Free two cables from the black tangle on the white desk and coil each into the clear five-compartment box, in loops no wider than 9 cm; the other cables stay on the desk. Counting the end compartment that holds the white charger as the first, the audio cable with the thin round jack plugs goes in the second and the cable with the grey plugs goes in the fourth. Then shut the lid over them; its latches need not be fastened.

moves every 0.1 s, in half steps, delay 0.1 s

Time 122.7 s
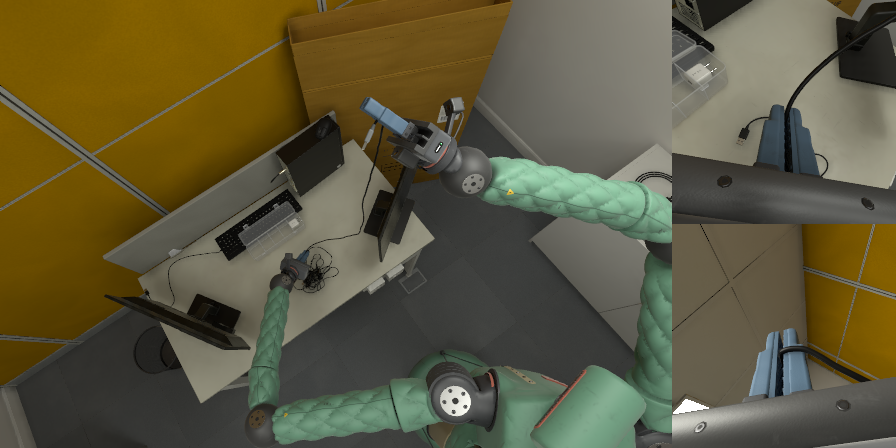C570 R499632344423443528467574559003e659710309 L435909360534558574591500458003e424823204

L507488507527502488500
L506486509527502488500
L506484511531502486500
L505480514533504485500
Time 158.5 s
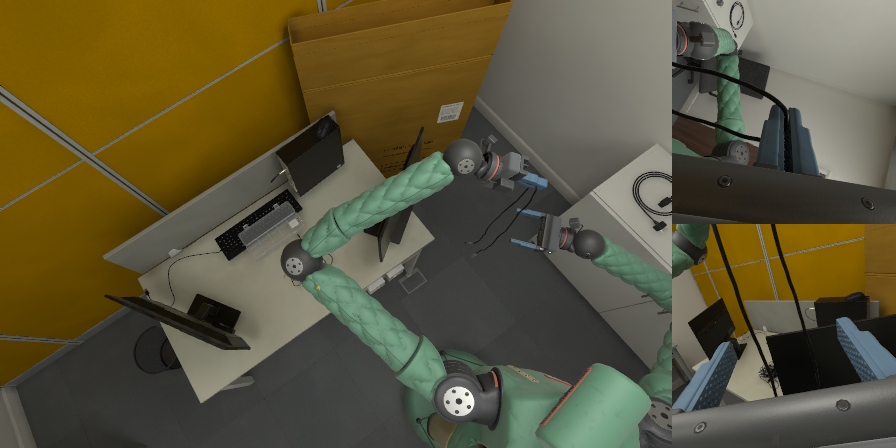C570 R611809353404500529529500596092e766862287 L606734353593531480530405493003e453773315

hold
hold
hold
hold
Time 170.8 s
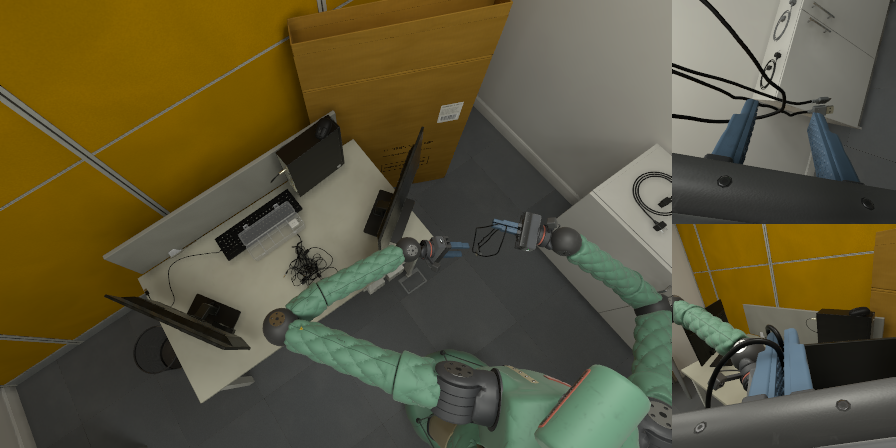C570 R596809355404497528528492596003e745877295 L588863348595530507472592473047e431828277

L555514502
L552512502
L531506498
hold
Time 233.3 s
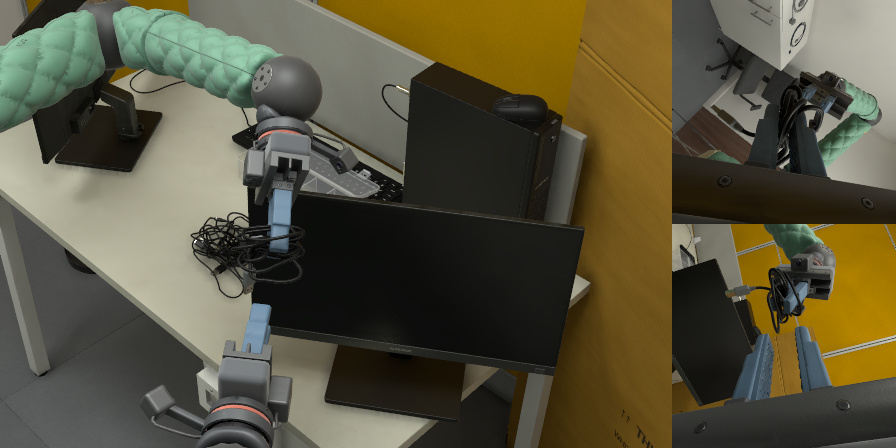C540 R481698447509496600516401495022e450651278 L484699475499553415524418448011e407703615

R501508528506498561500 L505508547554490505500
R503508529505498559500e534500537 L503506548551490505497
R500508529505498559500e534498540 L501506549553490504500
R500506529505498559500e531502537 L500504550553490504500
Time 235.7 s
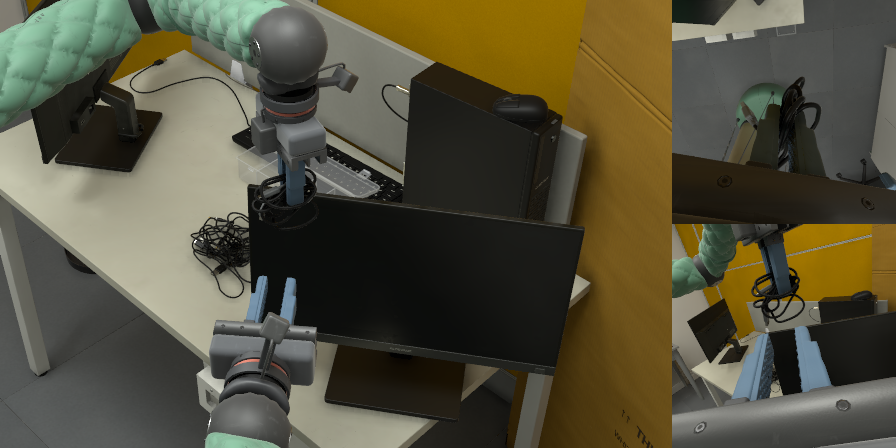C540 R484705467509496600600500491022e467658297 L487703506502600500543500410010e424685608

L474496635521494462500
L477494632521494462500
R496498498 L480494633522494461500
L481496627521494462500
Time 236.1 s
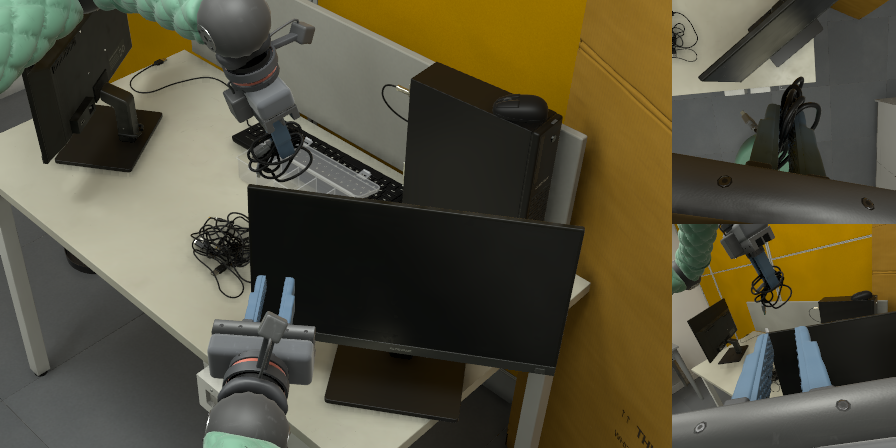C540 R484705468509497600600500491022e466657297 L483703534528595515547500412010e397683620

L482500626521494462500
L481504627520494465500
L477508625516498470500
L474516627514500474500e347486497
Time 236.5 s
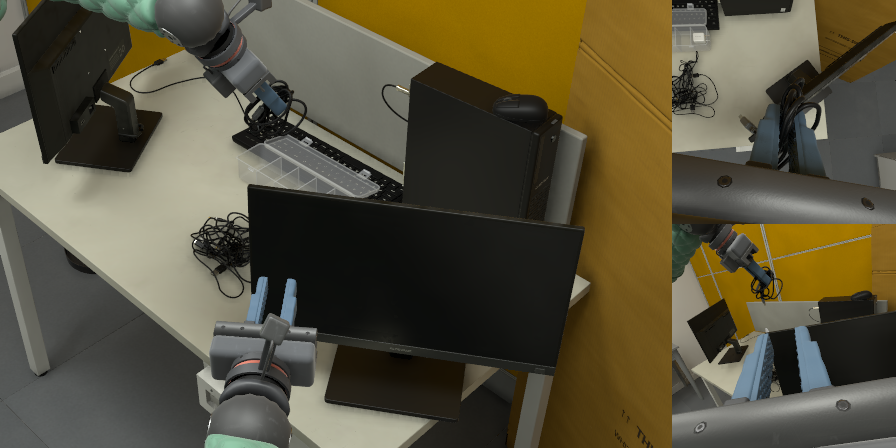C540 R484705467509496600600500491022e466658296 L480704562550581530551500414010e362682627

L473522623513502477500e363488487
L475524622513502477500e371486482
L476524621513502477500e386482476
L475524619512502478500e403482473
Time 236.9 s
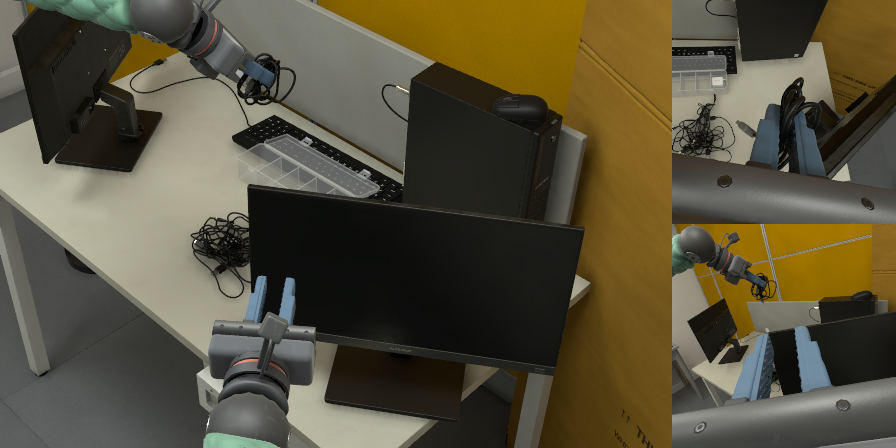C540 R484705467509496600600500491022e466658297 L474710593565566537549500413010e322677623

L476526621512502478500e413488473
L475526622513502477500e428494473
L477528618513500477500e444506480
L481532617511500481500e462512486
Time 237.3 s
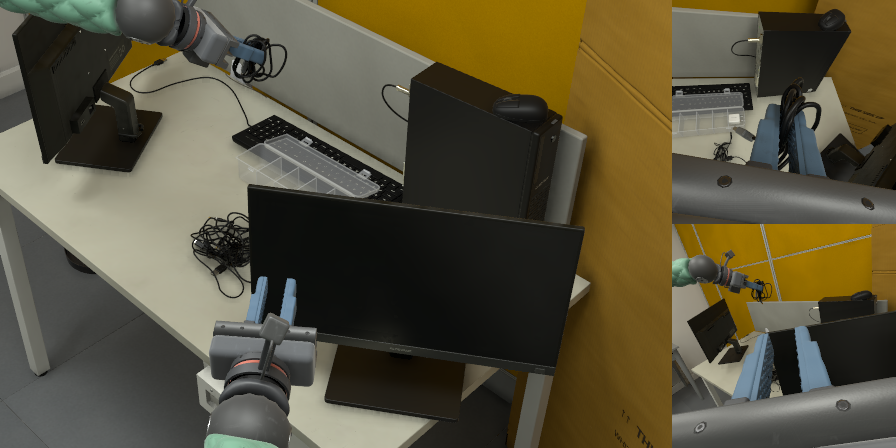C540 R484705467509496600600500491022e466658296 L470715616574553541548500412010e307675618

L488544616502502499500e493492497
L493556610492504517500e522466507
L500562595485504532500e554452517
L505566588482504538500e577456523
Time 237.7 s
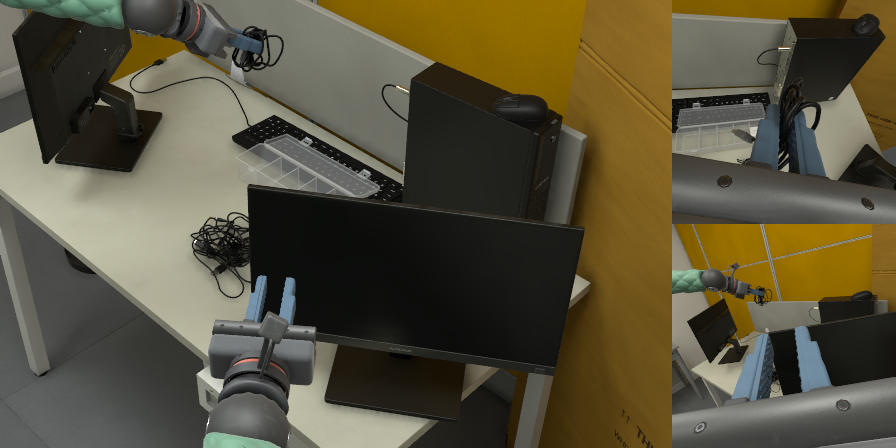C540 R484705468509496600600500491022e467658297 L468729643571559538546501411010e305670617

L508568585480504542500e588478528
L508574593479504548500e603502533
R494496499 L507576594477504549500e610524533
L505578595477504549500e622544533
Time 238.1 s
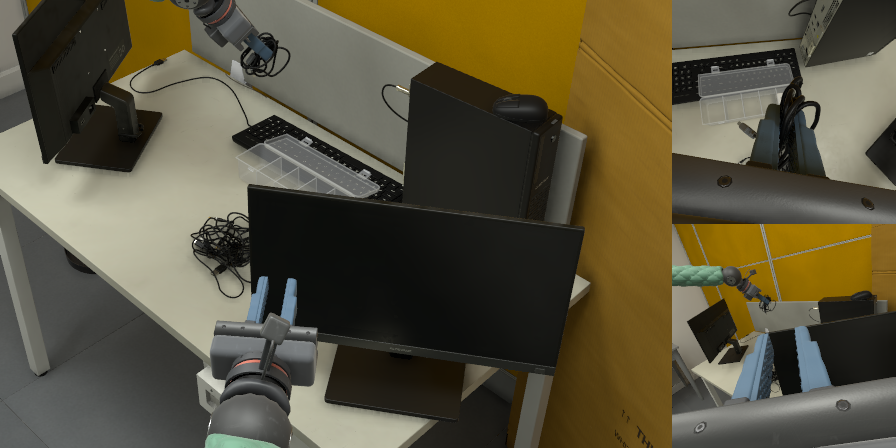C540 R484705467509496600600500491022e466658296 L470745664548584524542502409010e323668622

L505572595479504548500e631558529
L505572595478506550500
L504566586479504548500
L503562582481504544500
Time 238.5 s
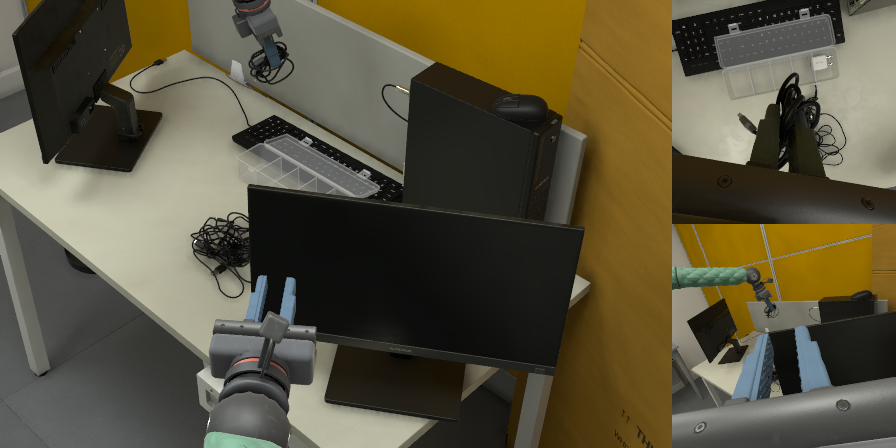C540 R484705468509497600600500491022e466658296 L472762684516598507538500408010e350681627

L502548565485504536500
L499524532494502520500
L496500508
hold
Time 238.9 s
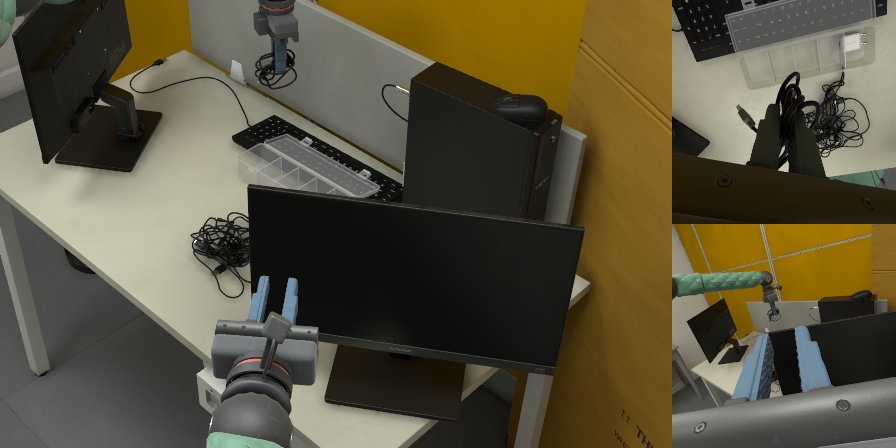C540 R485705468509496600600500491022e466658296 L473769694500600500537500407009e365689626

L495490496
hold
L502498499
hold
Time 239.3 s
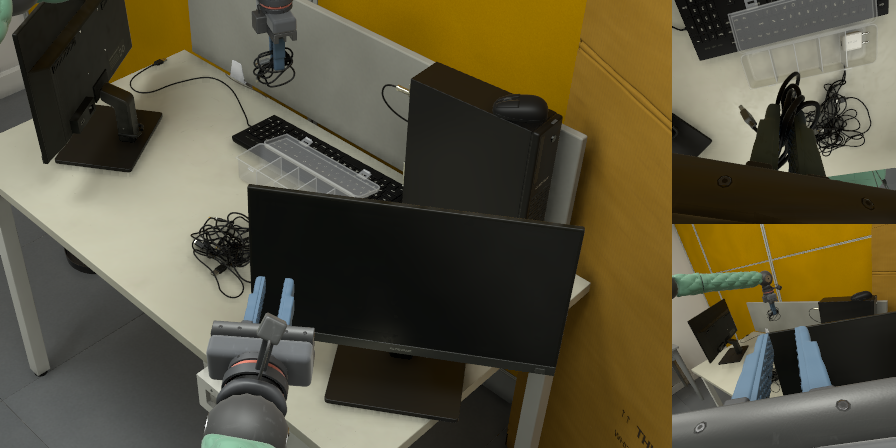C540 R484705467509496600600500491022e466658296 L472769693500600500537500407009e366689626

L500496500
L497494499
hold
hold
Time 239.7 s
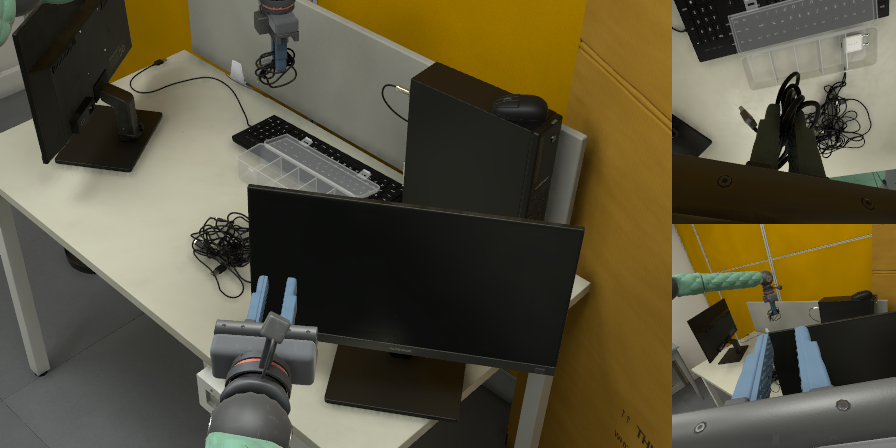C540 R484705468509496600600500491022e466658296 L473769694500600500537500407009e366689626

hold
hold
hold
hold
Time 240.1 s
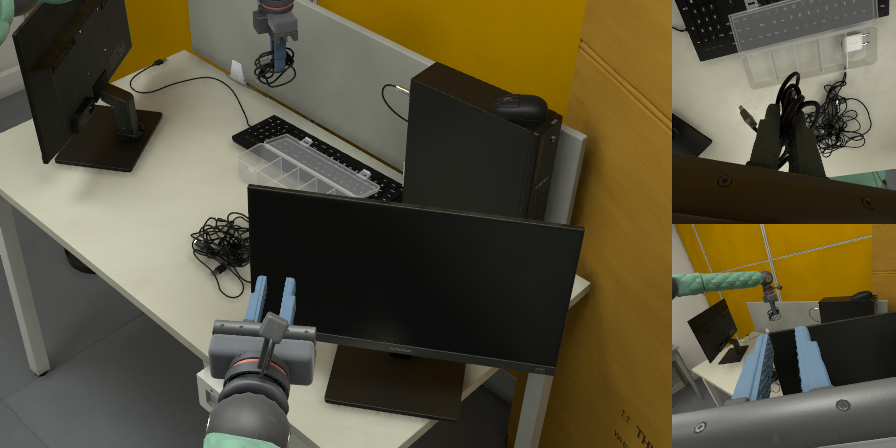C540 R484705467509496600600500491022e466658296 L473769694500600501537500407009e366689626

hold
hold
hold
hold
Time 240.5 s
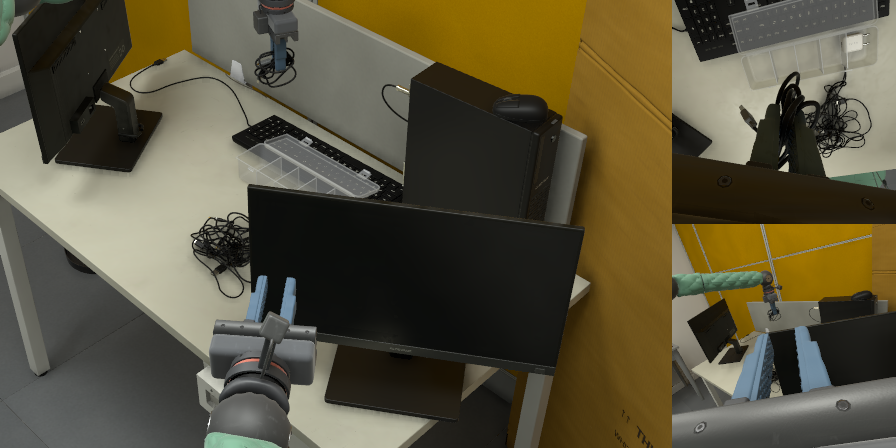C540 R484705468509496600600500491022e466658296 L473769694500600501537500407009e366689626

hold
L500528493494490494500
L502562489486482490500
L504576488485478488500
L505574489485478488500
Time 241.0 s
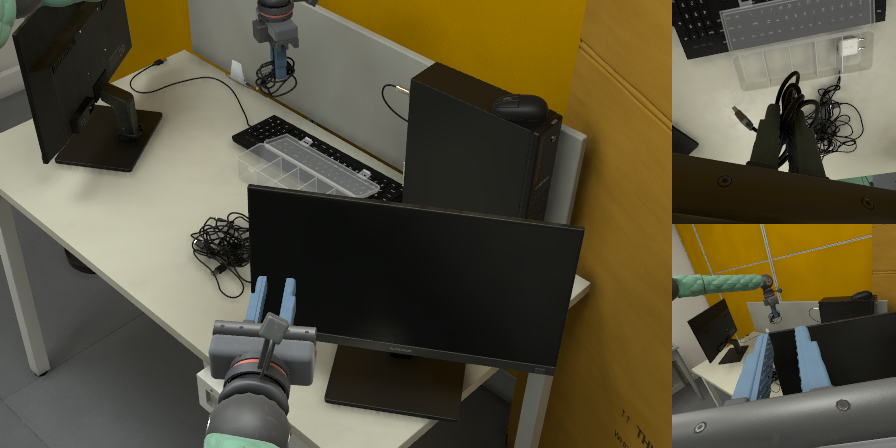C540 R484705467509496600600500491022e466658296 L473778692505600494544493411009e368692626

L504572488485478488500
L503572486485480488500e543534493
L502568489488480489500
L504562492491484489500
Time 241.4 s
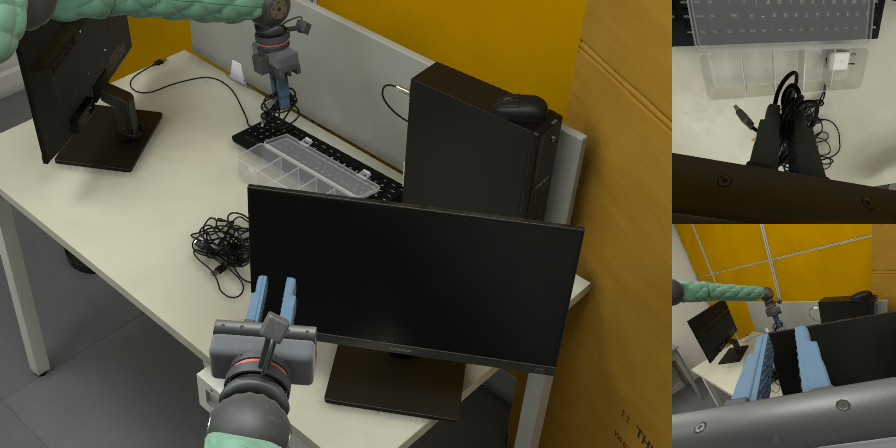C540 R484705468509496600600500491022e466658296 L475795690514598485557479420009e372696625

L500560493494490494500
L498554497
L498552497
L498546497
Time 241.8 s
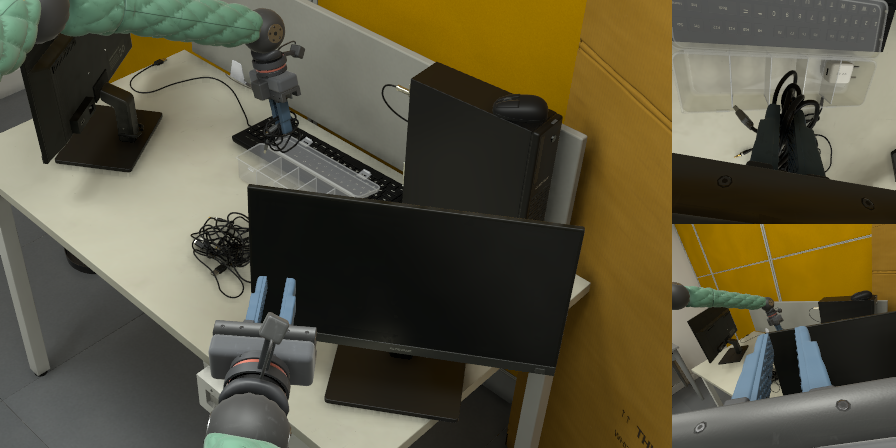C540 R484705467509496600600500491022e466658296 L475808690519597482561474425009e377702624

L498526497
hold
hold
hold
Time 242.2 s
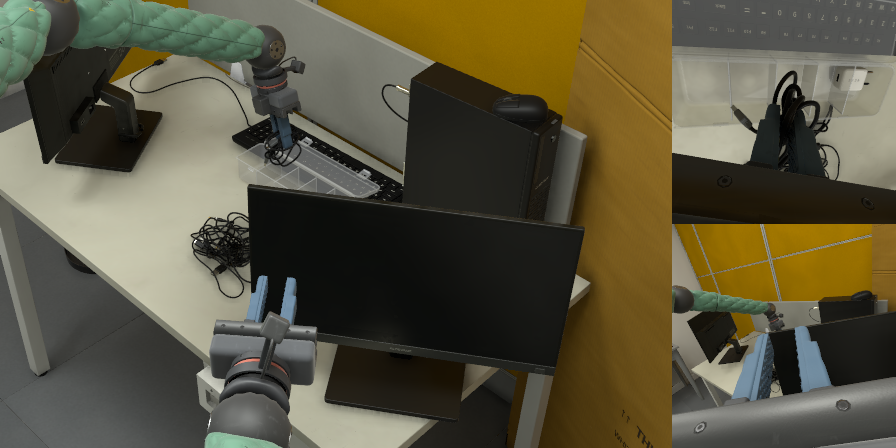C540 R484705468509496600600500491022e466658296 L475814690519597482561474425009e378705623

hold
hold
hold
L498494497
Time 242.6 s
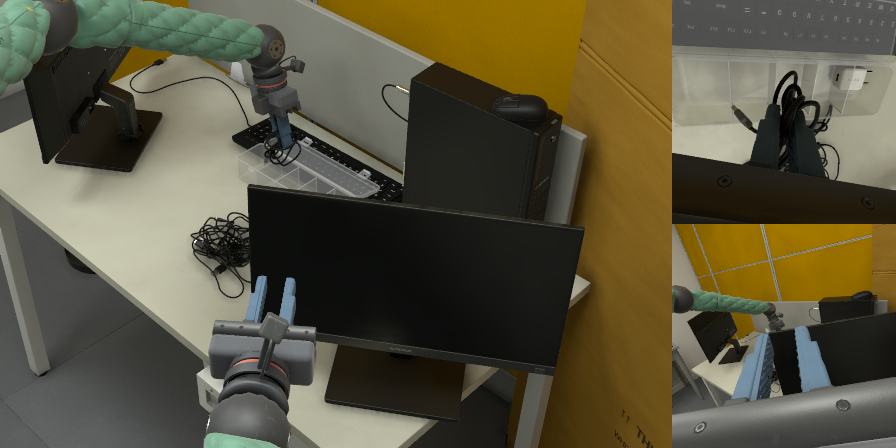C540 R484705467509496600600500491022e466658296 L475814690519597482561475425009e378705623

L498492497
hold
hold
hold
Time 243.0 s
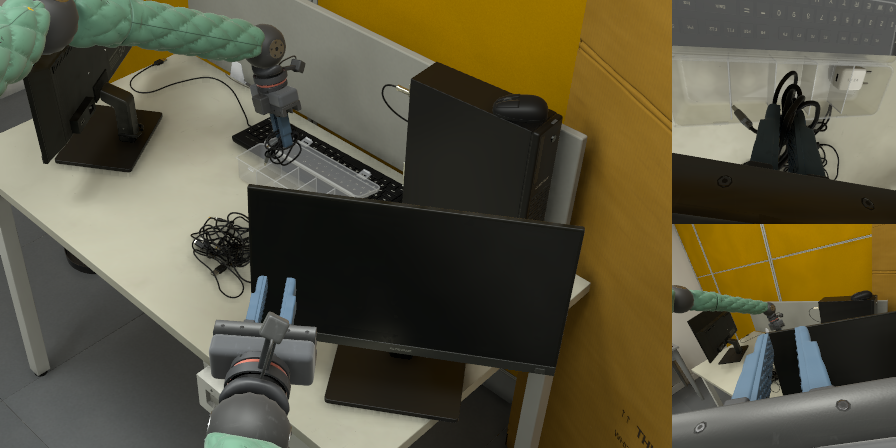C540 R484705467509496600600500491022e466658296 L475813689519597482561475425009e378704623

L501502494
L505510489499500498500
L503514491
L499514496
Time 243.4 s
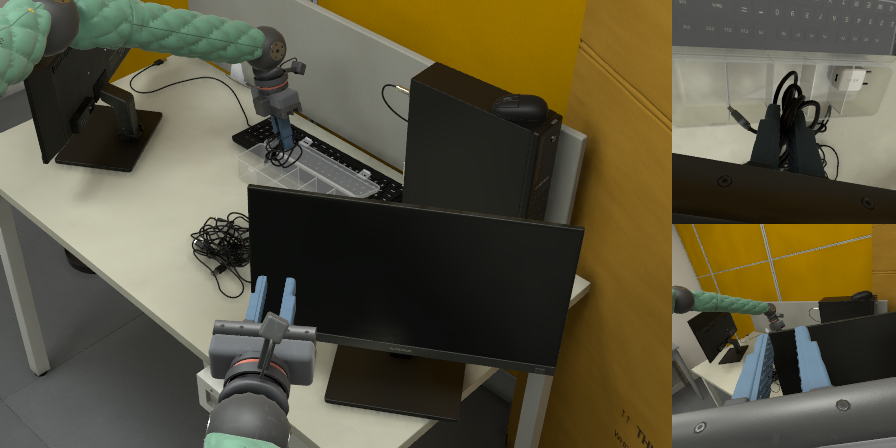C540 R484705467509496600600500491022e466658296 L476815688519596482561474425009e379706623

L496514501
L491512504
L487510506
L486508507503502501500
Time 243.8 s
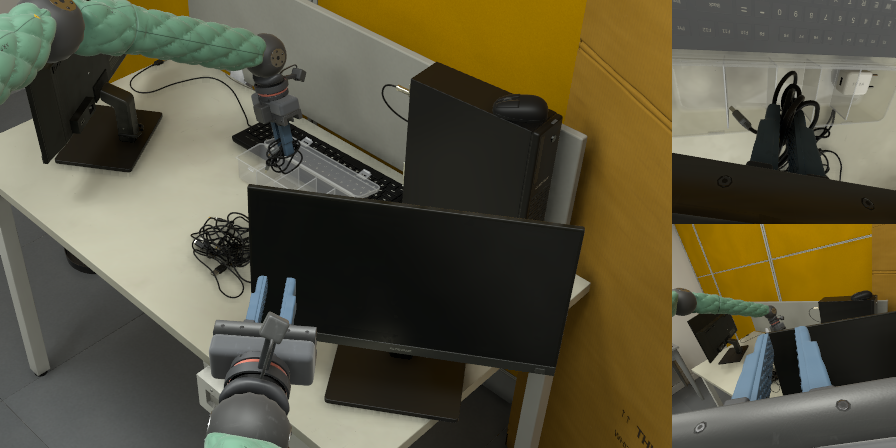C540 R484705467509496600600500491022e466658296 L476819689519596482561474425009e380708622

L488510508507510503500
L492512505509518503500
L495514503511522505500
L496514505512522507500
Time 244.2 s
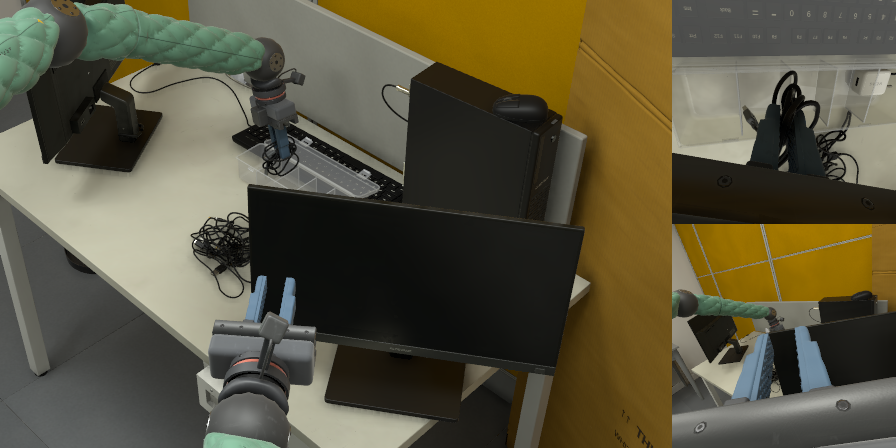C540 R484705467509496600600500491022e466658296 L474823691516598485554479419009e382710621

L496514505515520509500
L493512504517518511500
L492512503516518513500
L493514504514516515500
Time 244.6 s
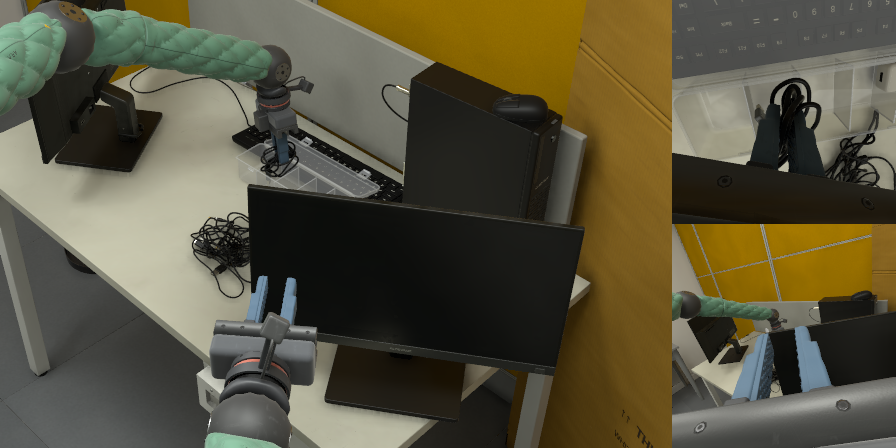C540 R484705467509496600600500491022e466658296 L473827693507600494542491410009e385712620

hold
L497500499504502502500
hold
hold
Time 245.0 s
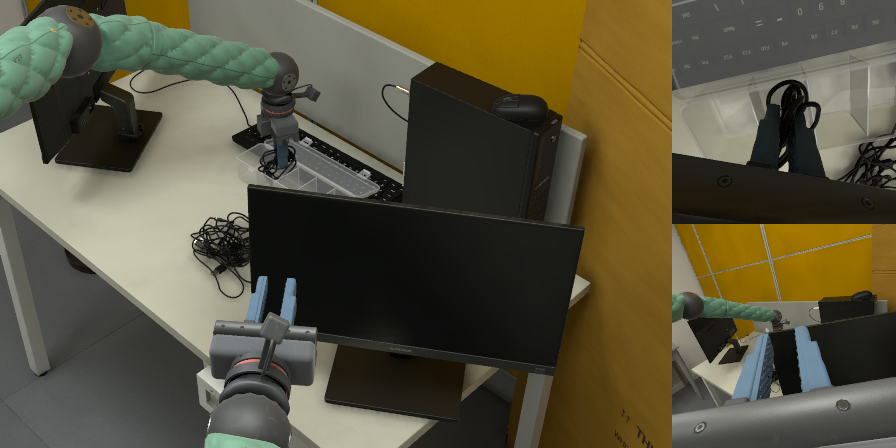C540 R484705467509496600600500491022e466658296 L473829694502600498538498407009e387713620

L494496494501500502500e525510491
L492500491503500505500
L493502493
L492506496
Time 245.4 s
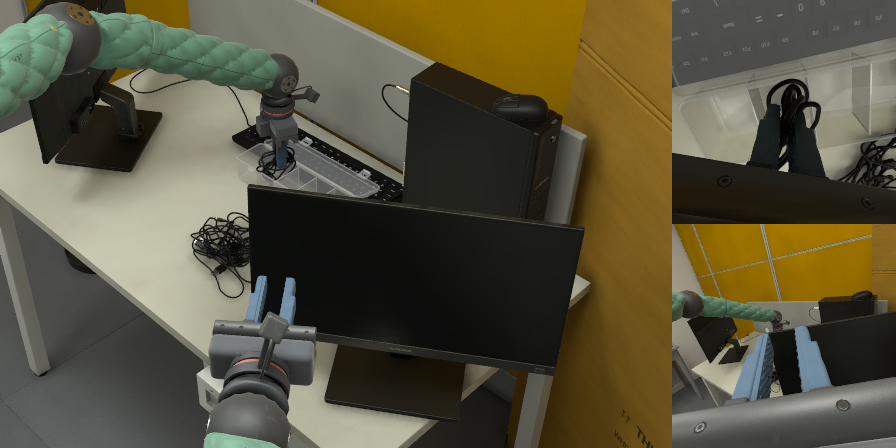C540 R484705467509496600600500491022e466658296 L472829693500600500537500407009e387712620

L496508501
L498506504
L501506504
L501508504
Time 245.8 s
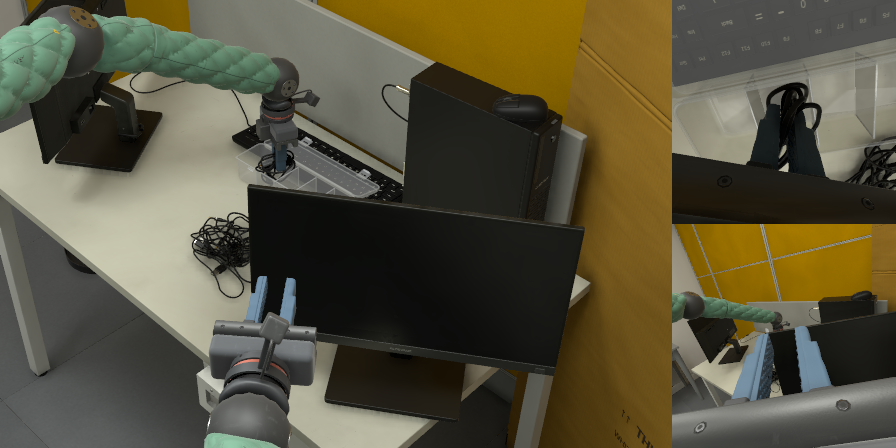C540 R484705467509496600600500491022e466658296 L472831693500600500538500407009e388713619

L499510503
L498510501
L497510499
L496512498
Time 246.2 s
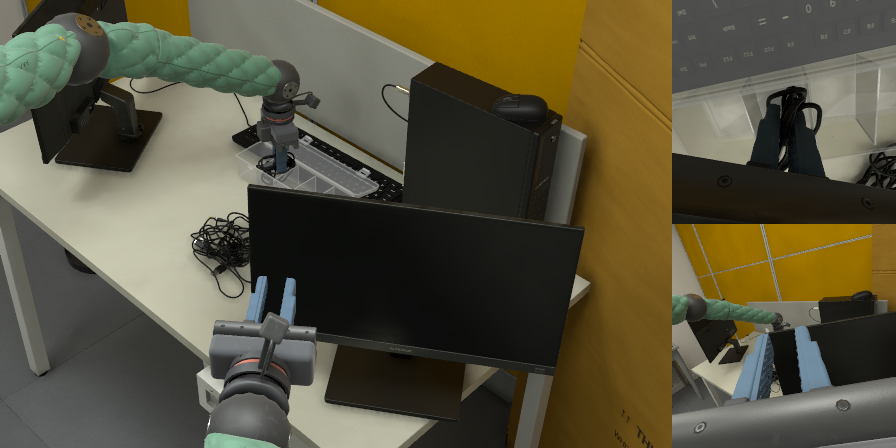C540 R484705467509496600600500491022e466658296 L472833694500600500538500407009e391716618

L497512495
L498512494
L497508495
hold
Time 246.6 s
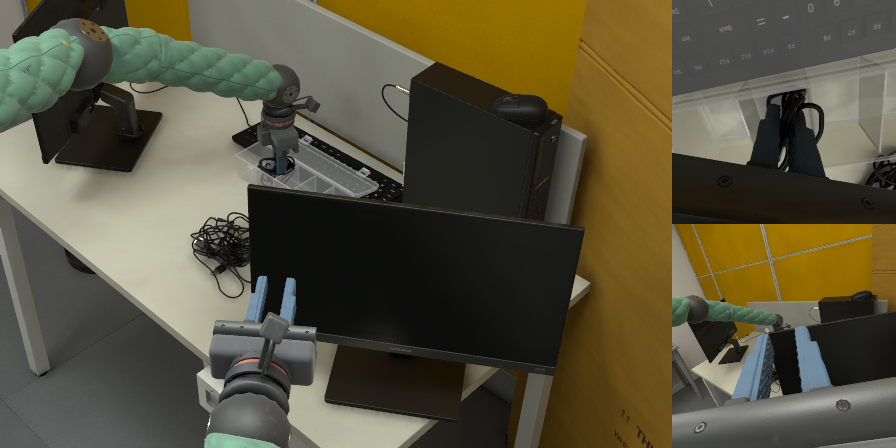C540 R484705467509496600600500491022e466658296 L472836694499600500538500407009e392718617

hold
hold
L496498498
L493498500
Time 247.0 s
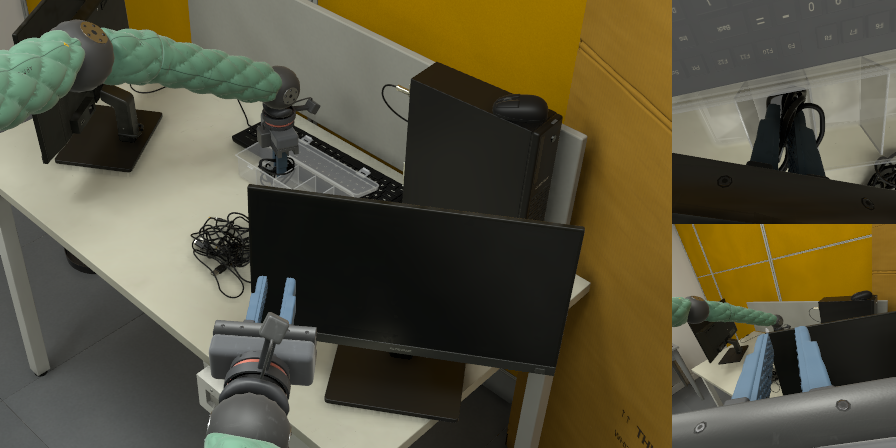C540 R484705467509496600600500491022e466658296 L472836694499600500538500407009e392718617

L489498502
L491498504
hold
hold
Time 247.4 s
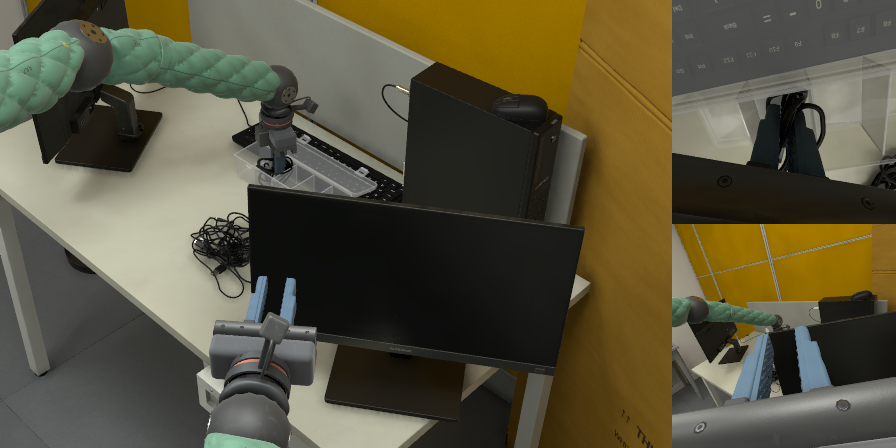C540 R484705467509496600600500491022e466658296 L471836695499600500538500407009e392718617

hold
L498498497502500499500
hold
L496500498
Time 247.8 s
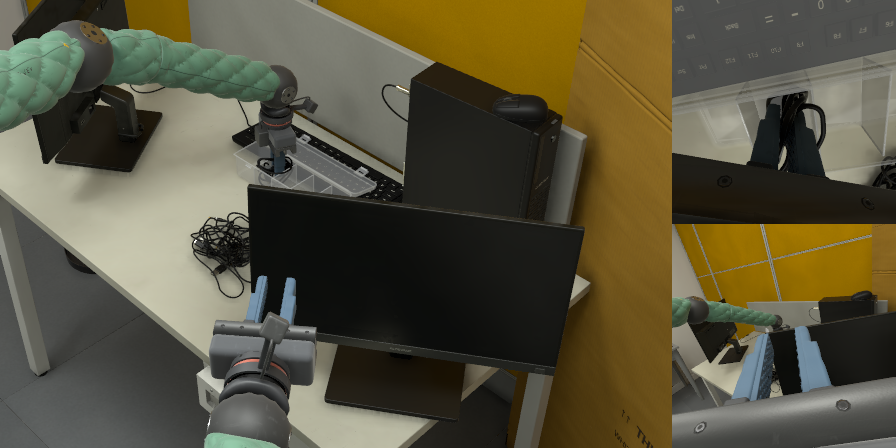C540 R484705467509496600600500491022e466658296 L471837695500600500538500407009e391718617

hold
L498502497
L498504497502498499500
L497504495
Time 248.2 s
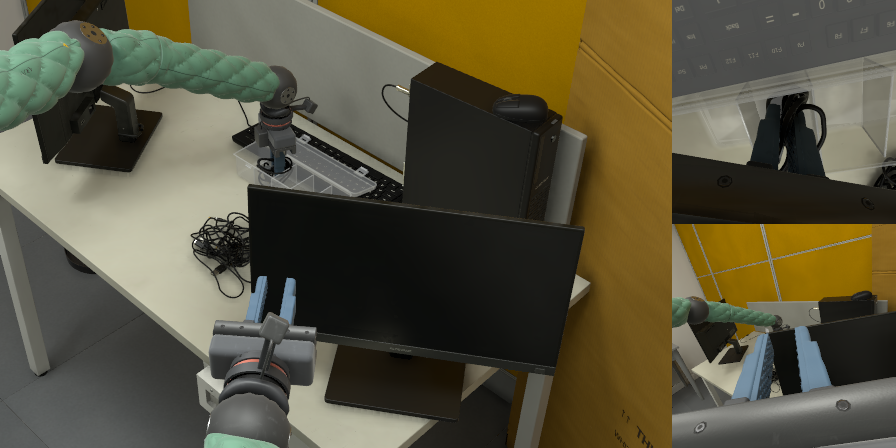C540 R484705467509496600600500491022e466658296 L471837695500600500538500407009e392719617

L496506498
L496508498
L498508497
L498510497
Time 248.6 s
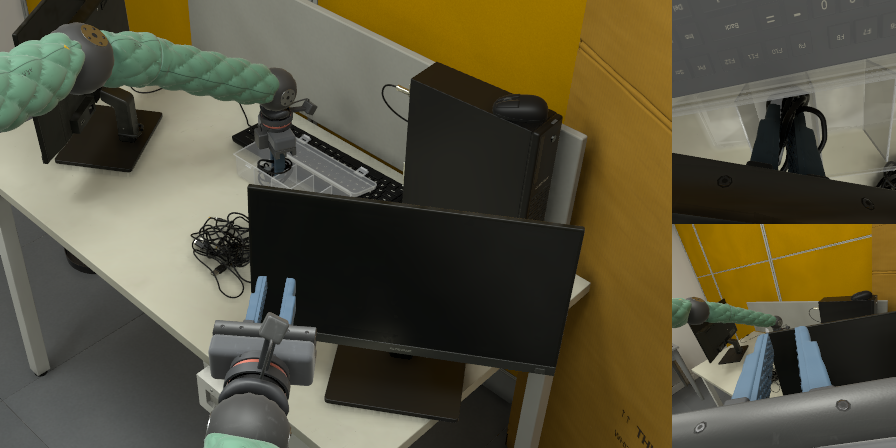C540 R484705467509496600600500491022e466658296 L471838696500600501539501408009e392720617

L497512495
L498496497
hold
hold
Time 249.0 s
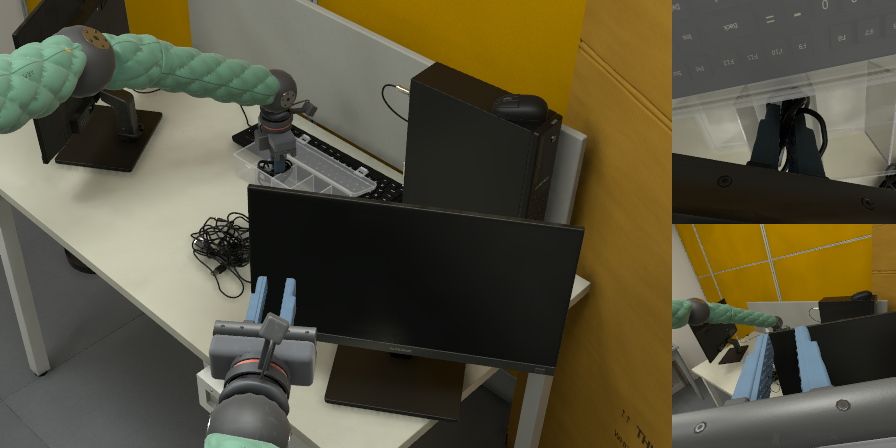C540 R484705467509496600600500491022e466658296 L471838696500600501538501408009e393720617

L497496495
hold
hold
hold
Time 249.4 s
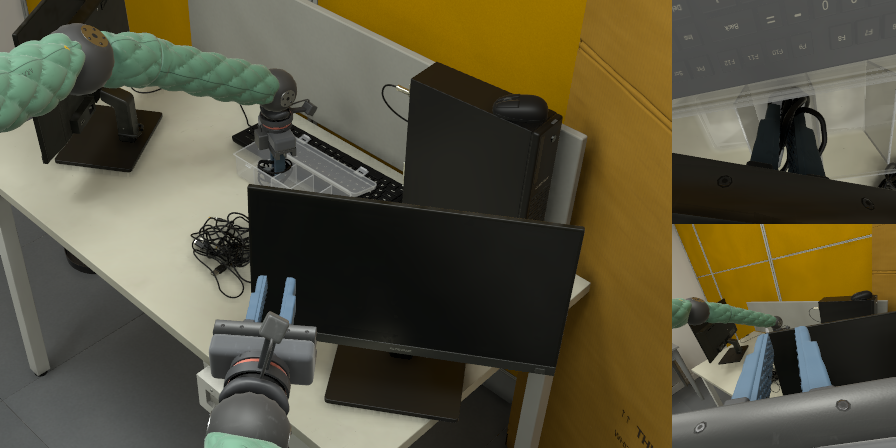C540 R484705467509496600600500491022e466658296 L471838696500600501539501408009e392719617

hold
L495494496499498498500
L493492497497494499507
L494492499498492501500
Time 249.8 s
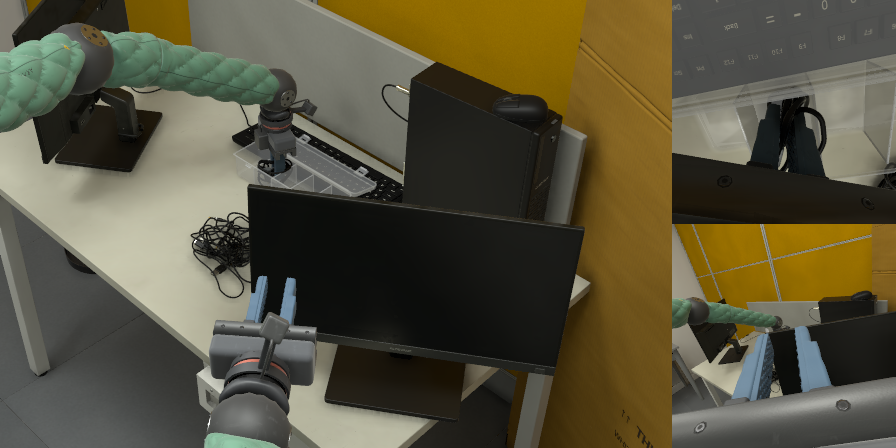C540 R484705467509496600600500491022e466658296 L471838695501600500539500408009e392719617

L496492498500492500500
L496492498500494500500
hold
L498494497
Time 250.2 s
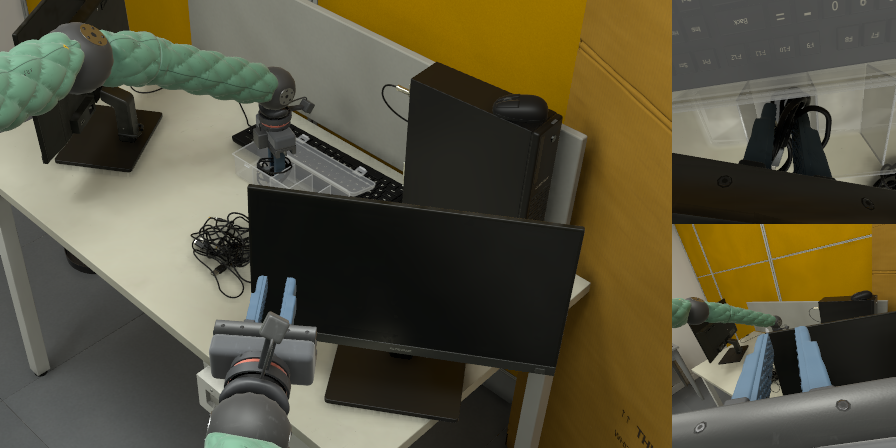C540 R484705467509496600600500491022e466658296 L470838696500600500544499410016e392719617

hold
hold
hold
hold
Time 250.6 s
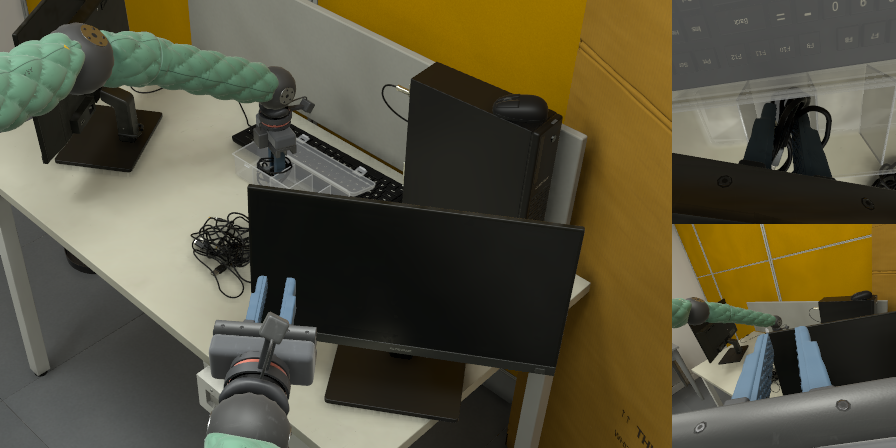C540 R484705467509496600600500491022e466658296 L470838696500600499544499410016e392719617

hold
L495494496
hold
hold
hold
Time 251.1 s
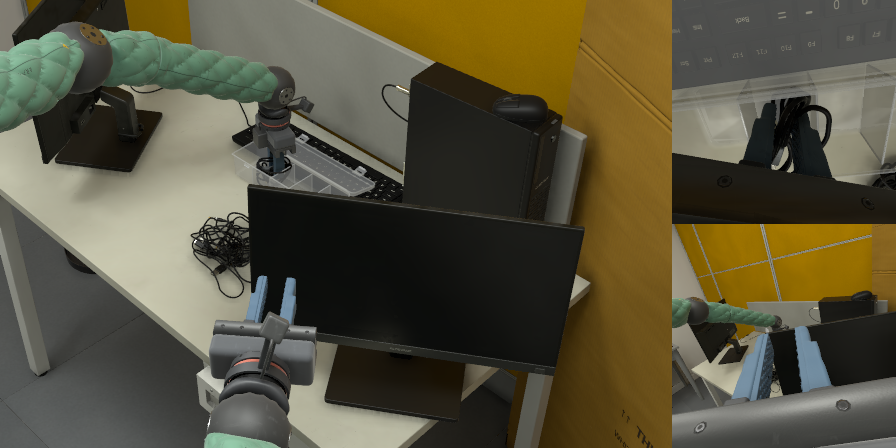C540 R484705467509496600600500491022e466658296 L470838696500600499544499410016e391719617

L497490495502496499503
L495486496502492499507
L494482499500490500500
L496484498500492500500
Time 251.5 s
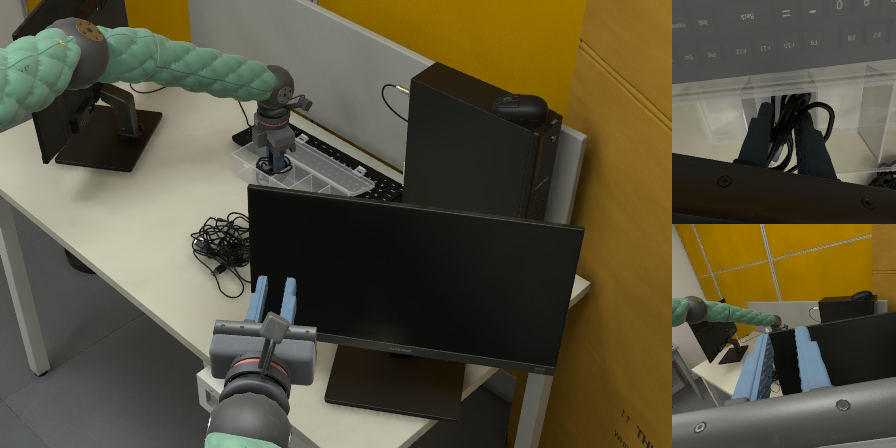C540 R484705467509496600600500491022e466658296 L469836696500600500548500412023e390717618

L498484497500494500500
L498484497
L498482497
L498482497
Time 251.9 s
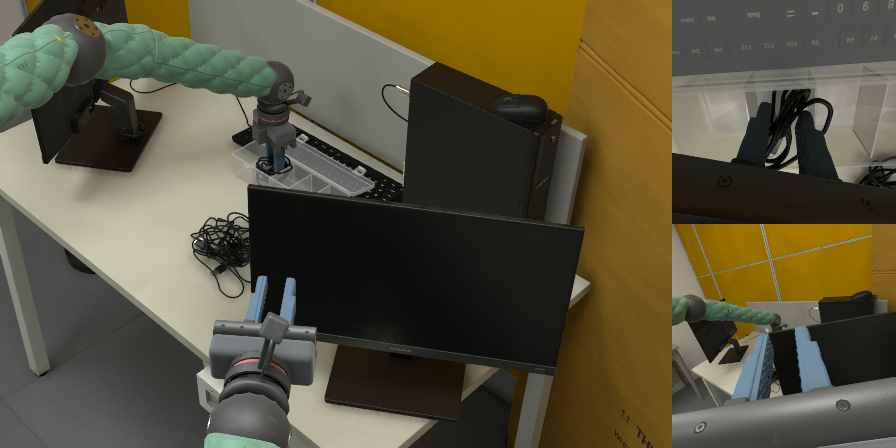C540 R484705467509496600600500491022e466658296 L469834696500600500551500414023e388716619

L498484497
L498484497
hold
hold
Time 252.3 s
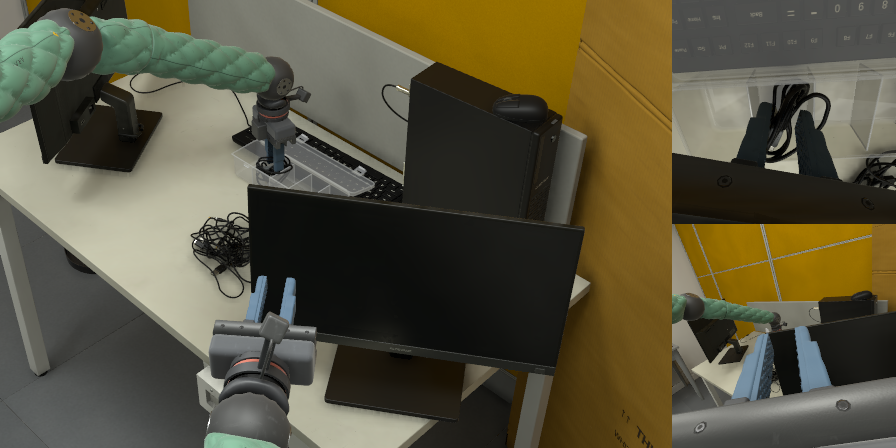C540 R484705467509496600600500491022e466658296 L469832696500600500551500414023e387714619

hold
L499486498504492502503
L499478498508484504509
L501476497509482506500
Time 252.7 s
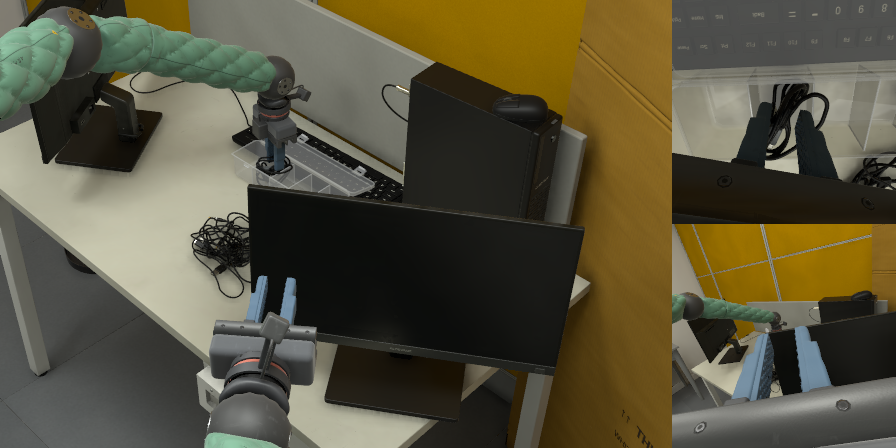C540 R484705468509496600600500491022e466658296 L470830696499600502555503417032e387712620

L502480496509482506511
L506486494509484506500
L507490493509486506510
L509492492509486506500
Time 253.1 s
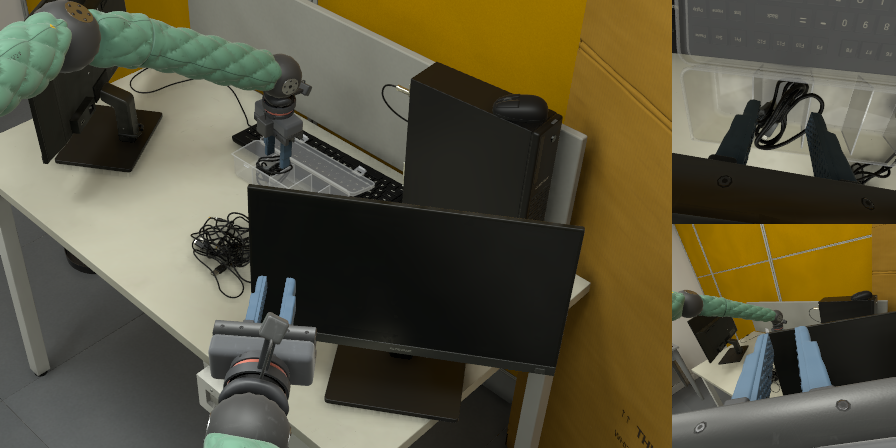C540 R484705467509496600600500491022e466658296 L471828695493599508565510424053e387711620

L509494492509484506506
L506496491507486507500
L503500493506490506500
L501502494
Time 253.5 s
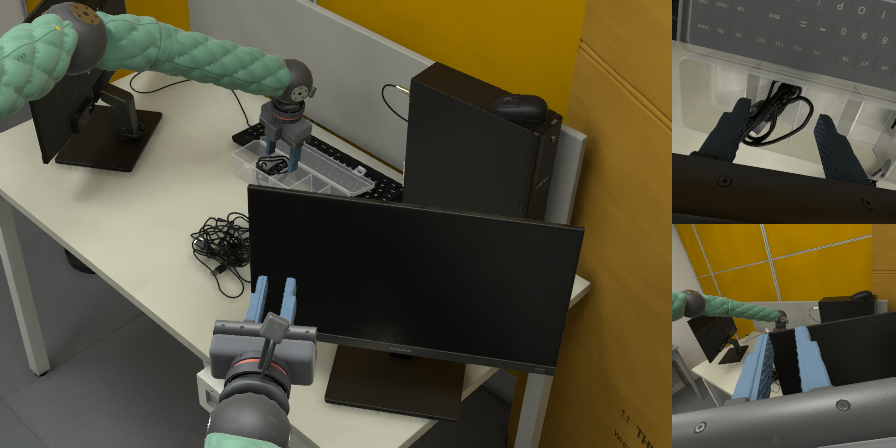C540 R484705467509496600600500491022e466658296 L473828694488599512571517431059e390711619

L499504496
L499504498
L497504499
L494502502
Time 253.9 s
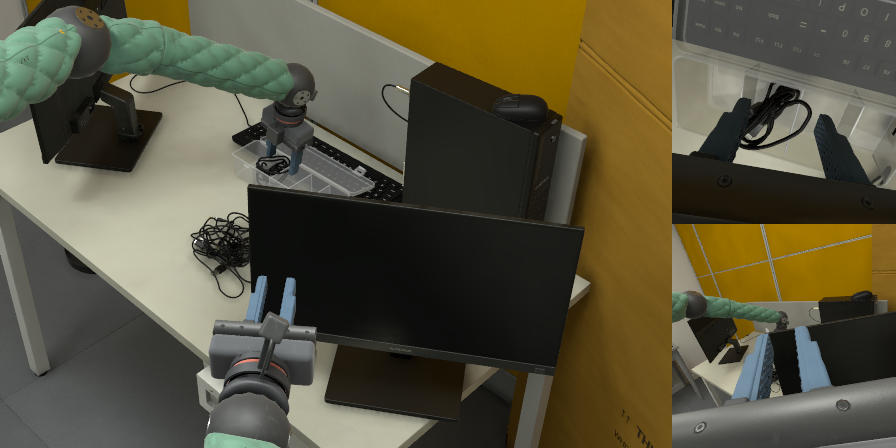C540 R484705467509496600600500491022e466658296 L473830694487598513571518432059e391713619

L491500504
L489496505
L489494505
L491490504
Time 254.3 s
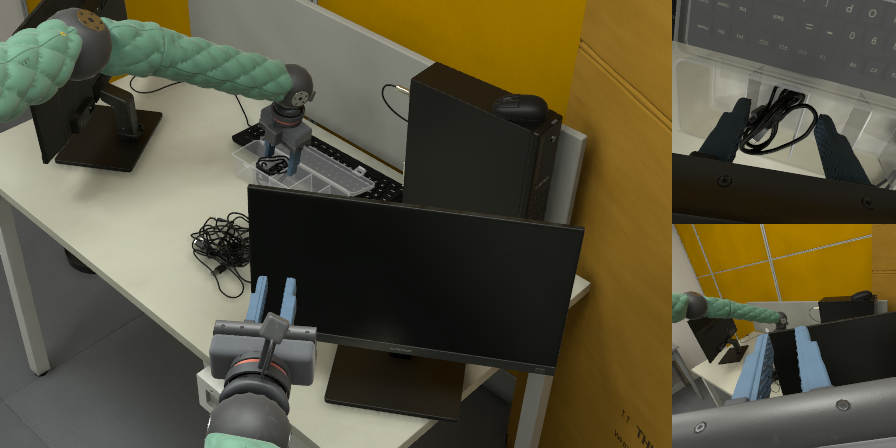C540 R484705467509496600600500491022e466658296 L472830695487598513571518432059e391713619

L492490503
L492488503
L491490501499500498500
L491490501498500497500
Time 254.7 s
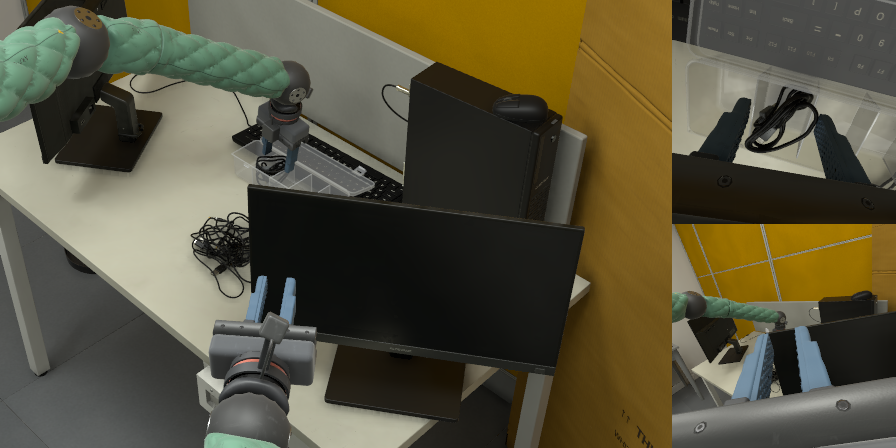C540 R484705467509496600600500491022e466658296 L470829697488598512571517432059e390713619

L492494503496500498497
L494496502495500496500
L496498501496500493497
L494496502496500493500
